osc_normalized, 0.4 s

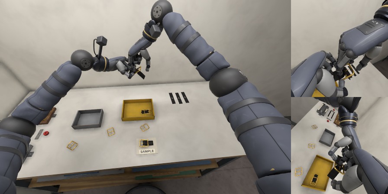R 584 24 333, -5 -14 -99, 11 98 -14, 29, tips 15 16 124, 15 78 125, 7 44 74, -10 40 66, -21 39 60. L 587 49 312, -11 -79 -60, -99 13 0, 21, tips 17 -22 107, 17 -70 108, 6 -45 63, -10 -43 56, -22 -42 51. Base. Head 0 46. Camera 131 0 619, 69 0 -72, 0 -100 0

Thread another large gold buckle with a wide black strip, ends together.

[-0.002, -0.006, -0.007, 0.000, 0.000, 0.000, 0.40, 0.000, 0.000, 0.000, 0.000, 0.000, 0.000, 0.000, 0.000, 0.000, 0.000, 0.000, 0.000, 0.000, 0.000, 0.000, 0.000, 0.000, 0.000, 0.000, 0.000, 0.000, 0.88, 0.000, 0.000, 0.000, 0.000, 0.000, 0.000, 0.000, 0.000, 0.000, 0.000, 0.000, 0.000, 0.000, 0.000, 0.000, 0.000, 0.000, 0.000, 0.000, 0.000]
